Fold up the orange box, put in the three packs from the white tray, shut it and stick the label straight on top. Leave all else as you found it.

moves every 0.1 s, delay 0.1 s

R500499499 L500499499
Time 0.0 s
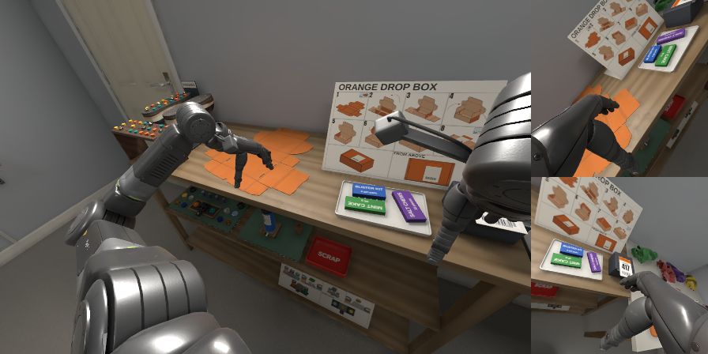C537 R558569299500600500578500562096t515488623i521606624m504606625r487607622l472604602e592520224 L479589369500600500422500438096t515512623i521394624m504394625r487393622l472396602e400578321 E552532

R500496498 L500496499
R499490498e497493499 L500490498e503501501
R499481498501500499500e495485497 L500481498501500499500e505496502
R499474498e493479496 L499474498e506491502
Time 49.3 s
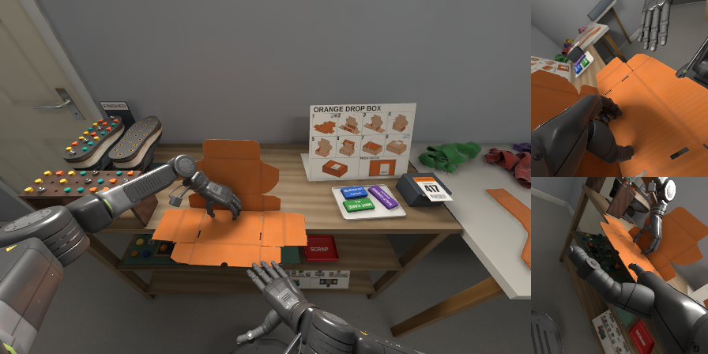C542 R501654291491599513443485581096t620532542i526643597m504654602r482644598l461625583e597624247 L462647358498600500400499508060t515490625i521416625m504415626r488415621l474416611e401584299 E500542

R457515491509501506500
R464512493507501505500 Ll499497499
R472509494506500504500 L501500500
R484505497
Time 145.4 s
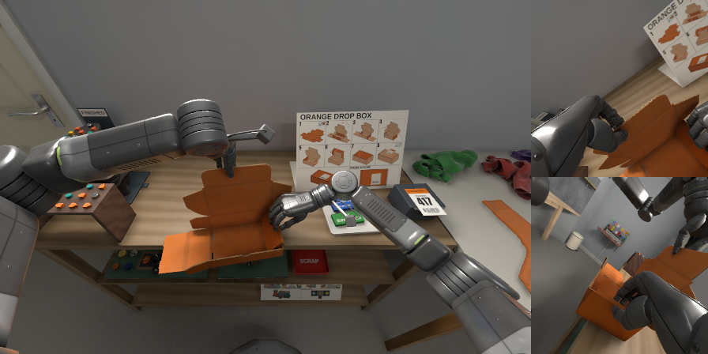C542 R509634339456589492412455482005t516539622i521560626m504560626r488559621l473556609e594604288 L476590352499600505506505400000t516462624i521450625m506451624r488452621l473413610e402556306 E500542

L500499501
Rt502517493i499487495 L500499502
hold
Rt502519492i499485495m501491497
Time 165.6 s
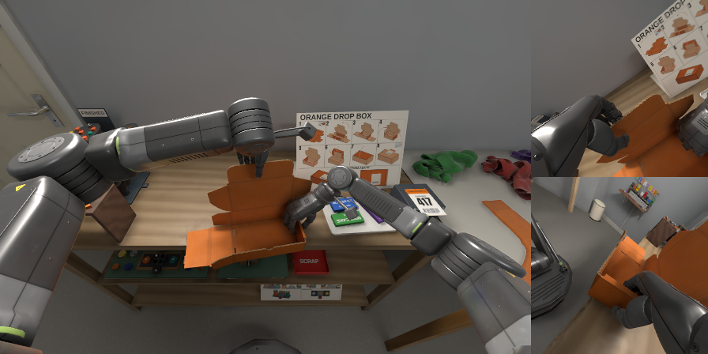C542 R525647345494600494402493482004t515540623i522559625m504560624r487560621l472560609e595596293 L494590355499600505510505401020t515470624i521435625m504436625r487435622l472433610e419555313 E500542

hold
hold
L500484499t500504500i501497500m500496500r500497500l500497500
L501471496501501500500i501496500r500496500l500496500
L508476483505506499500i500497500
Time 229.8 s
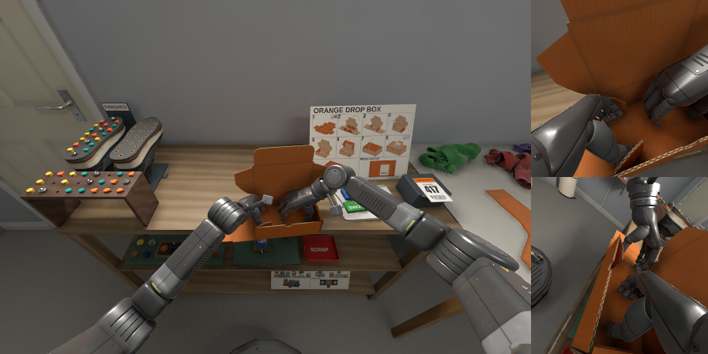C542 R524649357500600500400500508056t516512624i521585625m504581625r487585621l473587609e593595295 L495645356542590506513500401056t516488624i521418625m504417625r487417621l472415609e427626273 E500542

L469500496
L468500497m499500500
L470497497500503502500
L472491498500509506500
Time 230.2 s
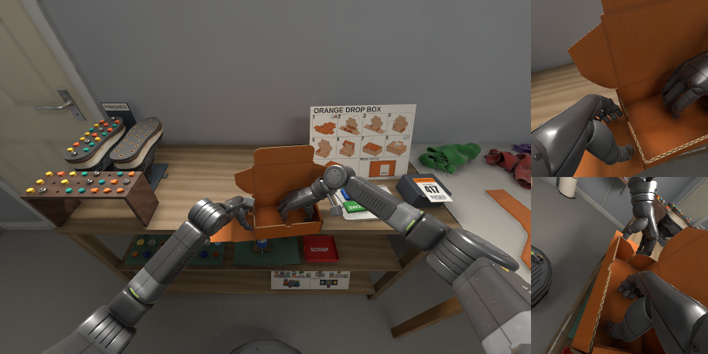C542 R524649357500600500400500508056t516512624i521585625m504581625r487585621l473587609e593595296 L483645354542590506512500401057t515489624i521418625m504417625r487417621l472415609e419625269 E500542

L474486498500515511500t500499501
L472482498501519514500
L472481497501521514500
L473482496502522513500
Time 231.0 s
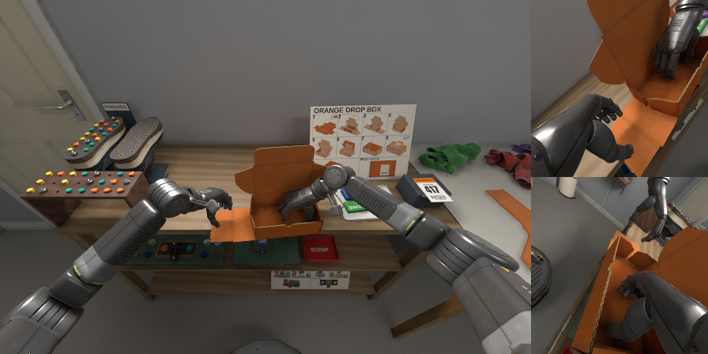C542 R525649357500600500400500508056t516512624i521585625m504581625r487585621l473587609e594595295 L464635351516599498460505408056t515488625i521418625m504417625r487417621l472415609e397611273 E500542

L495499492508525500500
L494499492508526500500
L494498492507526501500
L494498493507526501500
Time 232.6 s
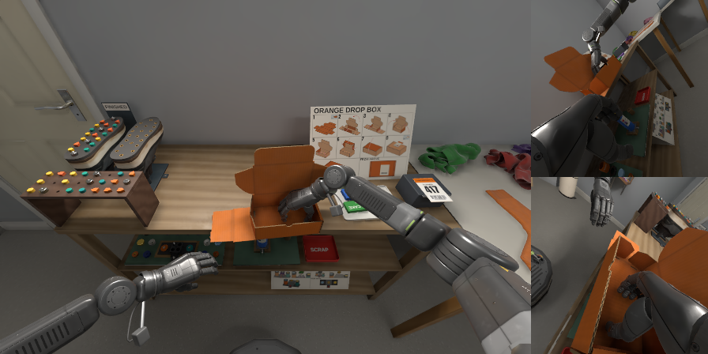C542 R525649357500600501400500508056t516511624i520584625m504581625r487585621l473587609e594595296 L454662311528592527420538453056t515488625i521418625m504417625r487417621l472415609e373597234 E500542

L501525501500501500500
L501513501
hold
hold
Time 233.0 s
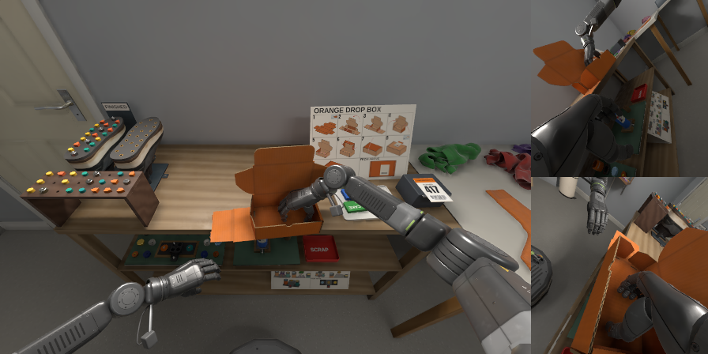C542 R525649357500600500400500508056t516511624i520584625m504581625r487585621l473587609e594595296 L454670312528592527420538454056t515488625i521418625m504417625r487417621l472415609e378604233 E500542

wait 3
L501500502
L500500503
hold
hold
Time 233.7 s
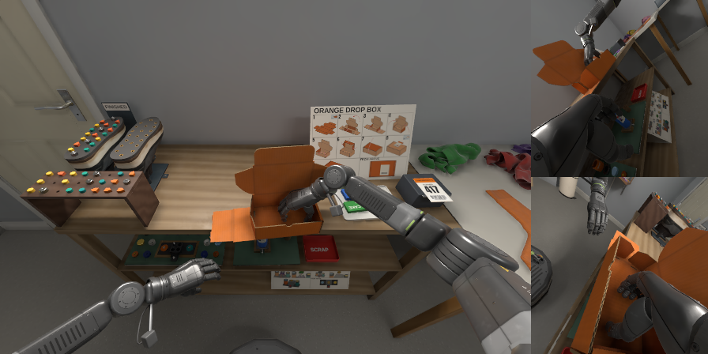C542 R525649357500600500400500508056t516511624i520584625m504581625r487585621l473587609e594595296 L454670312528592527420538454056t515488625i521418625m504417625r487417621l472415609e378604233 E500542

hold
Lt502499500i500498500
Lt523490500i501484499m500492501r500498501
Lt547465490i502464491m500476501r499484501l498494498
Lt551443472i504454481m500446489r497460493l493481492
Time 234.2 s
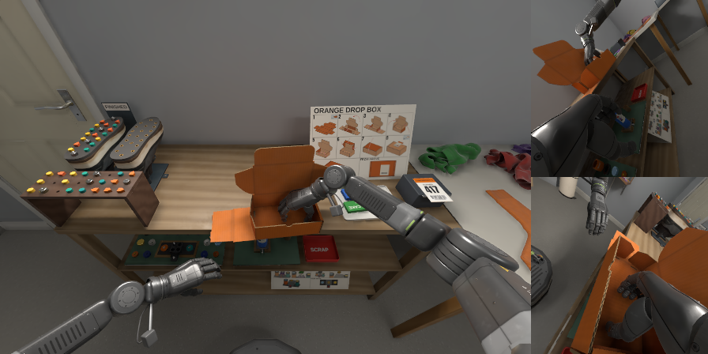C542 R525649357500600500400500508056t516511624i520584625m504581625r487585621l473587609e594595296 L453670312528592527420538454059t530483625i522407625m504412626r487415622l472415609e378604233 E500542

Lt526431457i504461477m501444479r497454485l490473486
Lt493440459i503476482m501460477r497465482l491474483
Lt484464474i501489490m501485488r498478483l494481483
Lt487485490i501495495m500494494r499488489
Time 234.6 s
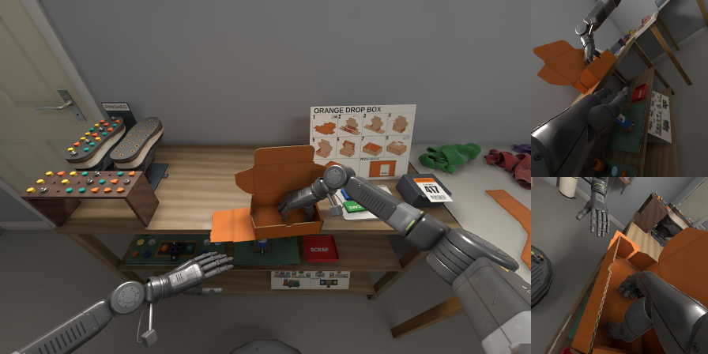C542 R525649357500600500400500508056t516511624i520584625m504581625r487585621l473587609e594595296 L453670312528592527420538454035t566405579i526360601m504350606r483365607l462384593e378604233 E500542

Lt494495498m500497497r499494493
L501500505
L500500516t498500501r500499499
L500499529t499500501
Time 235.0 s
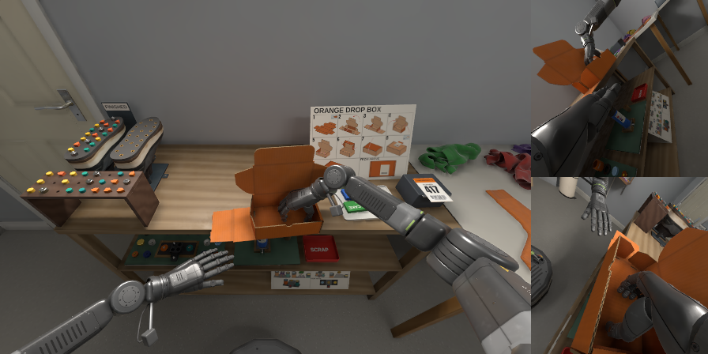C542 R525649357500600501400500508056t515511624i520584625m504581625r487585621l473587609e594595296 L453670313528592527420538454030t557396574i527357597m504347602r482356597l460377585e378605233 E500542

L499499538t500499500
L500494537t501500499
L501481529l500501501e500497522
L504470520499502498500t499500500l500500501e494491519
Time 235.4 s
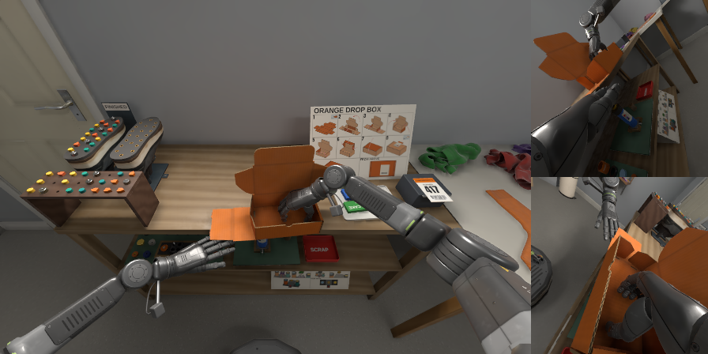C542 R525649357500600500400500508056t516511624i520584625m504581625r487585621l473587609e594595296 L453669326528592526420538454030t557396574i527357597m504347602r483355598l460377585e382609241 E500542

L508466520498506496500
L515469523497510495500
L519473529497515494500
L520479531497518494500i500499499m499497497l500500499
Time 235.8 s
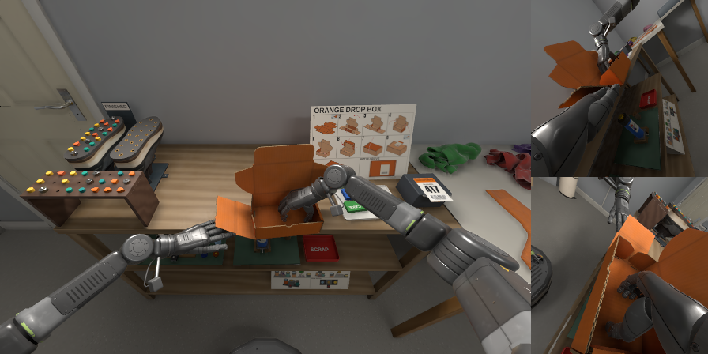C542 R525648357500600500400500508056t516511624i520584625m504581625r487585621l473587609e594595296 L457657334535591521417540461029t555396574i527357598m505349604r483355598l460377586e382607250 E500542

L521481532498520496500
L519479529499519498500m499496496
L513474521500514499500i500500499
L505472513500509500500m499499498
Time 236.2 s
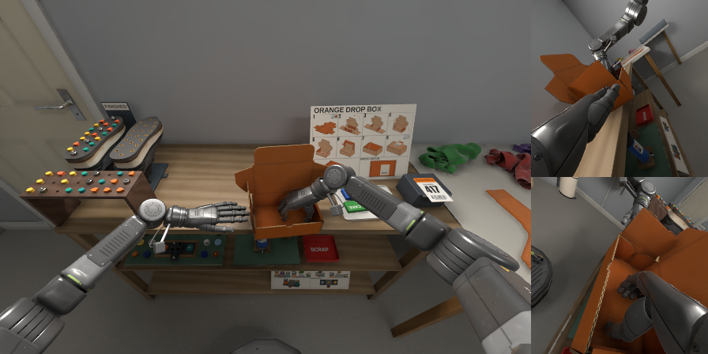C542 R524648356500600500400500508056t516511624i520584625m504581625r487585621l473587609e594595295 L465649345543590508412544482030t555396574i527356597m504347603r483355598l460377585e392610268 E500542

R503510497 L501473507500506500500i499500500
L500479505500504500500m500499498
L500489503i500501501m500498497
Lm500498497
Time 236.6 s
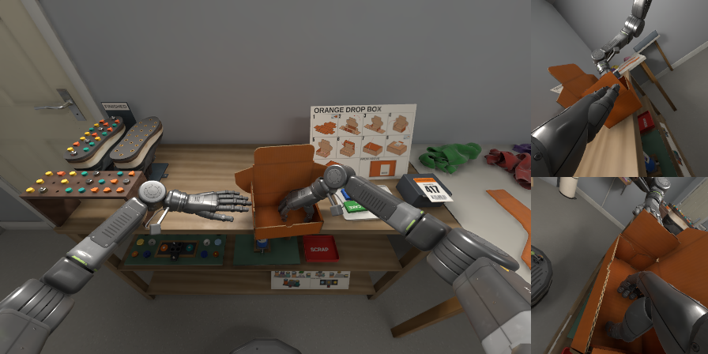C542 R525648356500600500400500508056t516511624i521584625m504581625r487585621l473587609e594595295 L465639348544590505411544489030t555396574i526356596m504347602r483355598l460377585e394607275 E500542

hold
Lm500499499
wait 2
L501500499
Lm501500500
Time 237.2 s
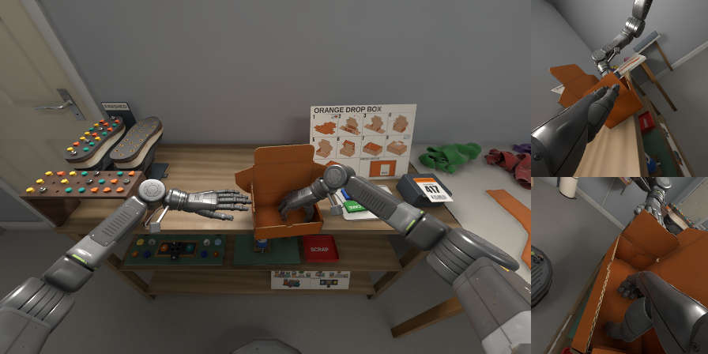C542 R525648356500600500400500508056t516511624i521584625m504581625r487585621l473587609e594595295 L465639348544590505411544489030t555396574i527357597m504345600r483355598l460377585e394606276 E500542

hold
Lm501500501
hold
Lm501501502
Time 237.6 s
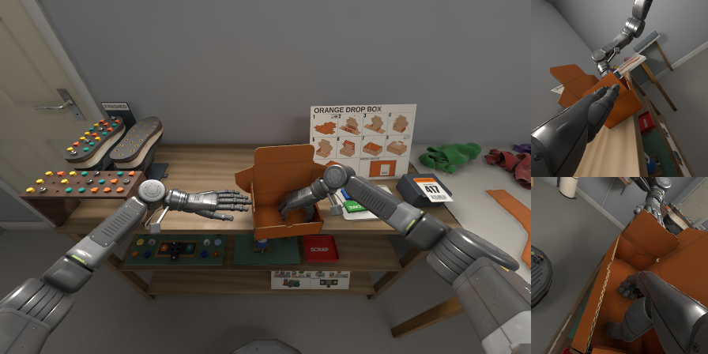C542 R525648356500600500400500508056t516511624i521584625m504581625r487585621l473587609e594595295 L465639348544590505411544489031t555396574i527357597m504345600r483355598l460377585e394606275 E500542

Lm500500499
Lt507505503i499503504m500501501
Lt522527517i498511512m500508508r500504504l501501501
Lt518556535i496525521m499521516r502514513l503504506
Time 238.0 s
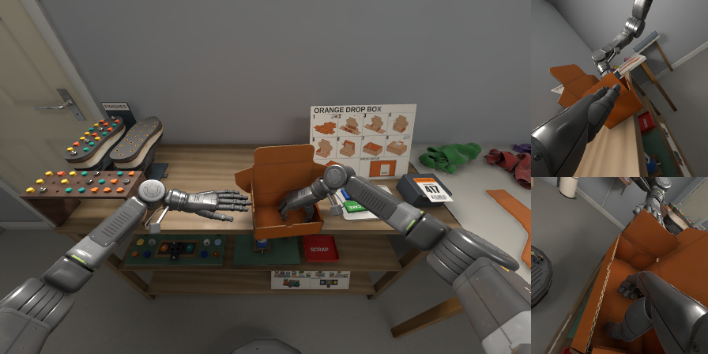C542 R525648356500600500400500508056t516511624i521584625m504581625r487585621l473587609e594595295 L465639348544590505411544489031t560399576i526359599m505348604r483355598l460377585e394606275 E500542

Lt487581545i496526520m499534519r504528520l506509511
Lt442589532i496524514m500534513r504523515l509516515
Lt448559515i498515507m500521505r503522510l509514512
Lt464532499m500513501r501510504
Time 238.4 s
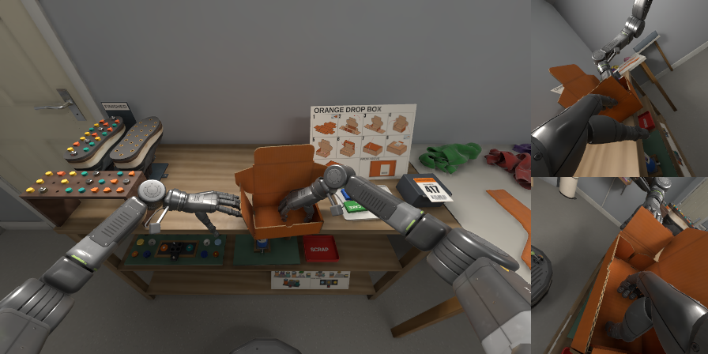C542 R525648356500600500400500508056t516511624i521584625m504581625r487585621l473587609e594595295 L465639348544590505411544489090t539493626i521389622m504386625r487383618l468390598e394607275 E500542

Lm500506500r501509503l502503502
Lt493505498m500503500r500504501
Lm500501500r500502501
hold
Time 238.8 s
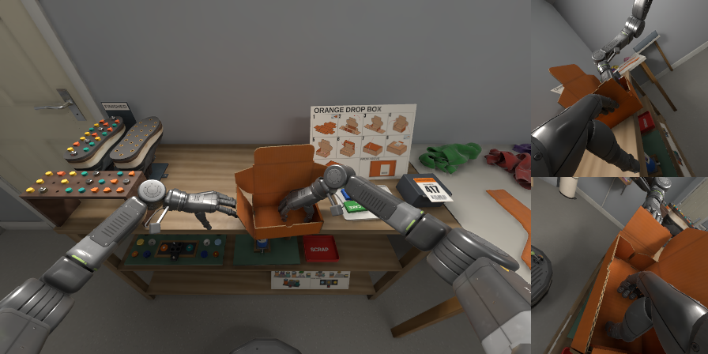C542 R525648356500600500400500508056t516511624i521584625m504581625r487585621l473587609e594595295 L465639348544590505411544489096t516512623i521394624m504395625r488394622l472398603e394606275 E500542

hold
Lm500499500
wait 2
Lm500498499
Lt500494501i500505501m500501499r500501500l500502501
L505497500500500496500t500487502i500511502m500507500r500507500l500506503
L511494501501500490500t500484501i500515501m500512500r500511500l500510505
L516492501502500486500t500486500i500512500m500513500r500510499l500511504
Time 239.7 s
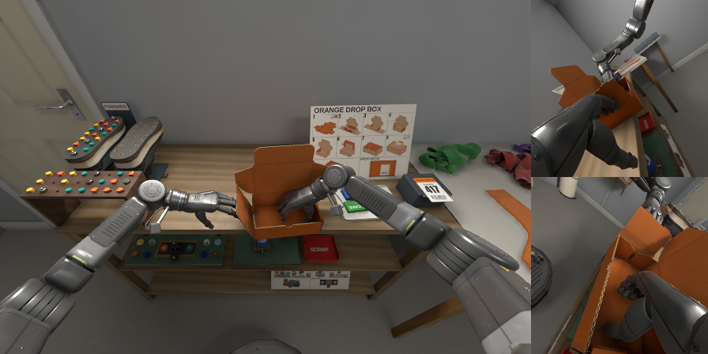C542 R525648356500600500400500508056t516511624i521584625m504581625r487585621l473587609e594595295 L466639348547588505412547489087t515503624i521403626m504400625r488398622l473403606e394607275 E500542

L517491501502500485500t500489500i500510499m500512500r500510499l500510502
L517491501502500485500i500504500m500506500r500511500l500504501
L516491501502500485500t500496500i500505500m500505500r500506500l500502500e513511498
L515493501501500489500t500496500i500501500m500499500r500507500l500501500
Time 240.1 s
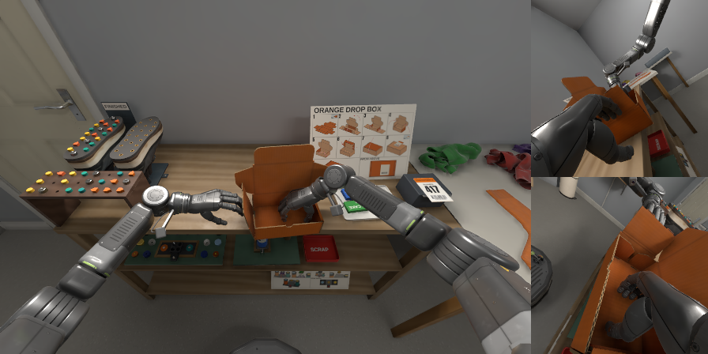C542 R525648356500600500400500508056t516511624i521584625m504581625r487585621l473587609e594595295 L473635349564577508424564491060t515490624i521415625m504414625r488412622l472413609e399612274 E500542

L514496502501500493500t500490499i500504500m500501500r500504500
L515497502t501484499i500507500m500502500
L515497502500500497500t500503500i500501500
L516497502
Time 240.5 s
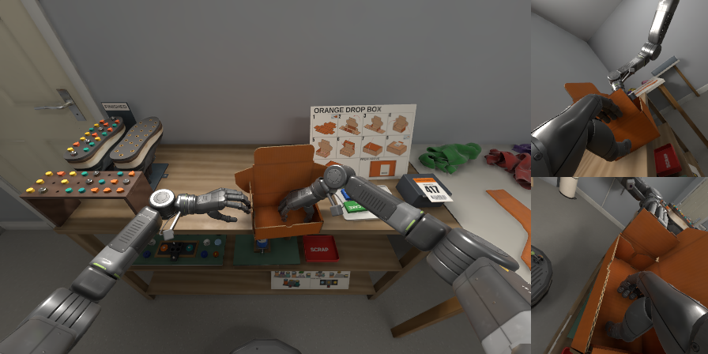C542 R525649356500600500400500508056t516511624i521584625m504581625r487585621l473587609e594595295 L479633349570570509430571492044t516478624i521421625m504417625r488417622l473415609e403615274 E500542

L516499502
L517499502500500501500
L518500502500500503500i500495500
L519502502500500506500
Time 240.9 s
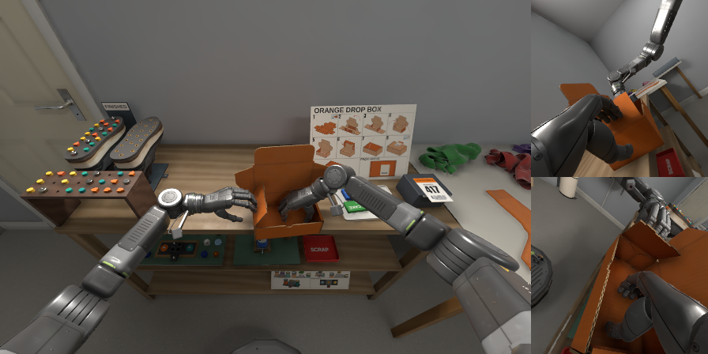C542 R525649356500600500400500508056t516511624i520584625m504581625r487585621l473587609e594595295 L485632350571570508431572492053t515488624i521422625m504419625r488417622l473415609e407616276 E500542

L519504502499500508500i500494500m500498501
L518507502499500511500
L516509501499500513500i500501500
L510507501499500511500m499498501
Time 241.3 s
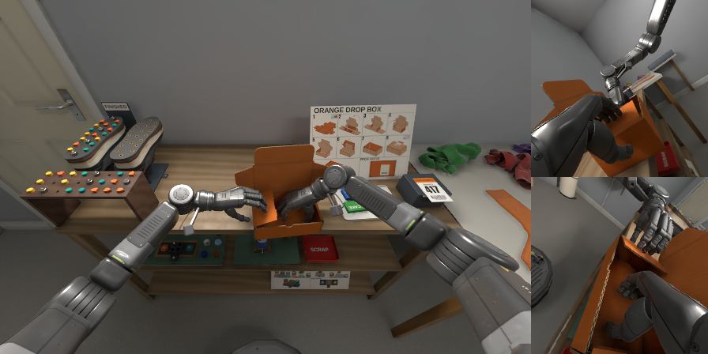C542 R525649356500600500400500508056t516511624i521584625m504581625r487585621l473587609e594595295 L491634351563577508423563491057t515488624i521416625m504418625r488417622l473415609e408615279 E500542

hold
hold
hold
L502502501499500505500t500495500i500505500m500501499r500504500l500504500
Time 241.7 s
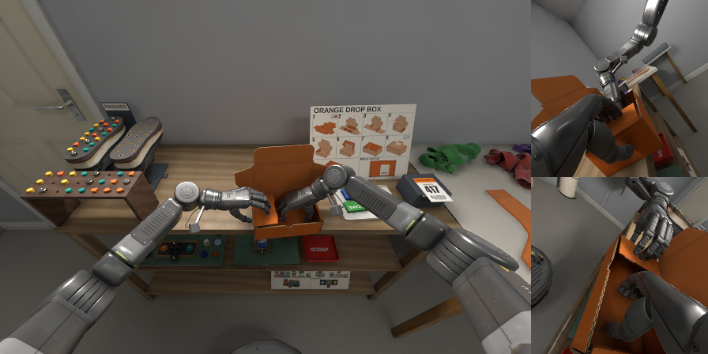C542 R524649356500600500400500508056t516511624i520585625m504581625r487585621l473587609e594595295 L492636351557582507419558491057t515488624i521417625m503416626r488417622l473415609e408613281 E500542

L503503501499500511500t500490500i500510500r500510500l500510500e495488511
L505504501498500515500t500496500i500502500m501502499r500505500l500504500
L504506500498500517500t500495500i500501500m501502500
L504507500498500517500t500494499i500503500m500504500r499500500l500500499
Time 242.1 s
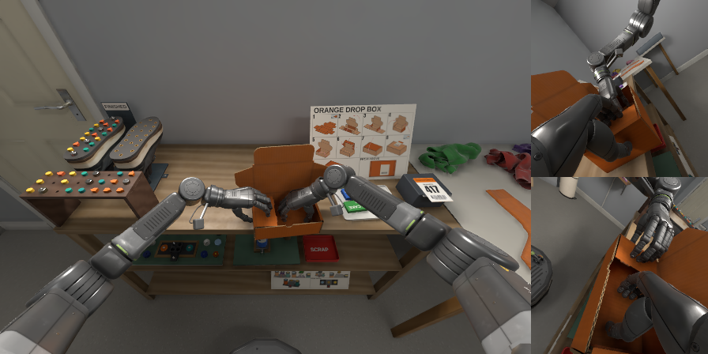C542 R524648356500600500400500508056t516511624i520585625m504581625r487585621l473587609e594595295 L493637351545589505411545489049t515483624i521421625m504417625r488424622l472422609e407609285 E500542

L504508500498500518500m500504500r500502500l500502500
L503508500498500517500t500496500i500504500m500504500r500503500l500503500
L502509500498500517500t500497500i500504500m500503500r500503500l500503500
L500511500498500516500t500496500i500503500m500503500r500503500l500503500
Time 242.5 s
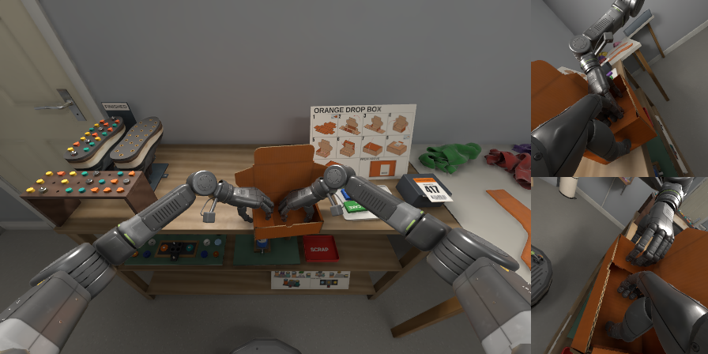C542 R525648357500600500400500508056t516511624i520585625m504581625r487585621l473587609e594595296 L493640351523597503403523488040t515479624i521425625m504422625r488426622l472424609e408603291 E500542

L499511500498500514500t500495500i500502500m500503500r500503500l500503500
L499508500499500509500i500502500r500503500l500503500
Lt500496499i500503500m500503500r500503500l500503500
Lt500496499i500503500m500503500r500501500l500503500
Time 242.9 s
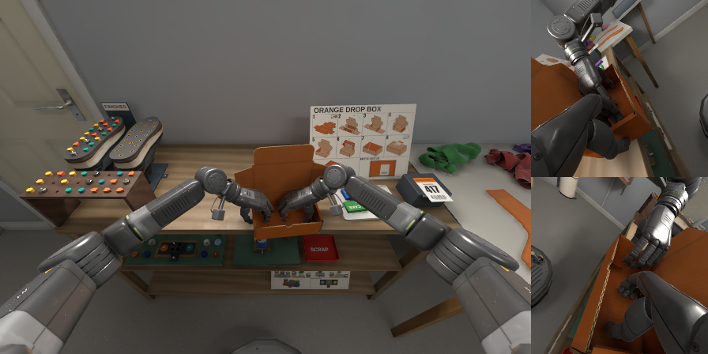C542 R524648356500600500400500508056t516512624i520585625m504581625r487585621l473587609e593595295 L492643351508600501401508488033t515475624i521428625m504426625r487430621l472427609e410600295 E500542

Lt500495499i500503500m500503500r500501500l500503500
Lt500494499i500504500
Lt500493499m500502500r500501500
Lt501491498i500505499m500503499r500501500l500502500
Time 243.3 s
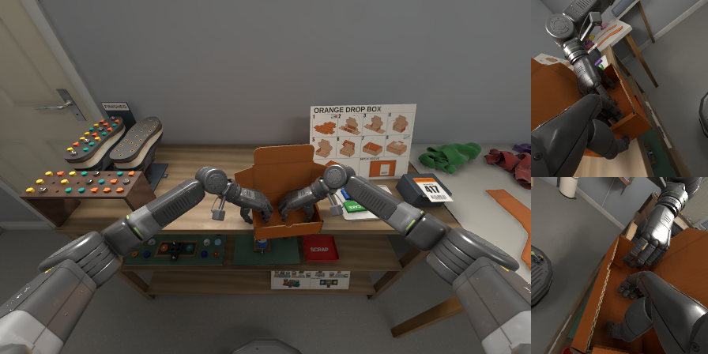C542 R524648356500600500400500508056t516512624i520585625m504581625r487585621l473587609e594595295 L492643351507600501401507488029t515473623i521431625m504429625r488431621l472431609e411600295 E500542

Lt501490498i499506499r500501500
Lt500493499i499504499m500502500
L501501499t500495499i500502499m500501500
Lt500498500i500501500m500500501
